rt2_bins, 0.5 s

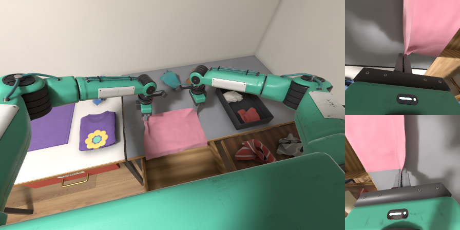R 595 -244 870, -11 0 -99, 99 2 -11, 2. L 588 30 869, -11 17 -98, -99 -2 10, 2. Base. Head -12 54. Camera 129 -16 1507, 57 -12 -81, -21 -98 0

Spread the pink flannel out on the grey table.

0 106 127 126 129 63 128 248 106 128 126 129 63 128 248 128 128 128 128 128
